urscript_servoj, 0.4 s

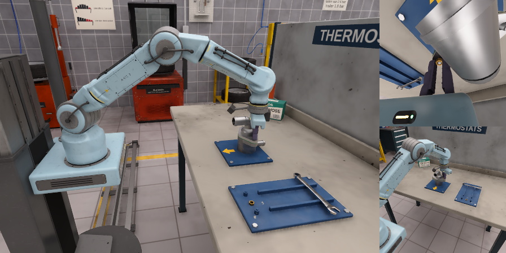R joints 19 49 13 69 -31 74 -5, 682 -139 98, 1 0 -100, 37 93 1, 12. Torso joints 496. Base. Camera 312 -816 440, 17 90 -39, 98 -19 0
servoj([0.3345, 0.8635, 0.2218, 1.1966, -0.5423, 1.2894, -0.0839])
rq_move(213)
set_torso([0.496])
set_base([0.000, 0.000, 0.0000])

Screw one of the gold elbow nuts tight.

servoj([0.2225, 0.8684, -0.0016, 1.1698, -0.3601, 1.3024, 0.6986])
rq_move(255)
set_base([0.000, 0.000, 0.0001])
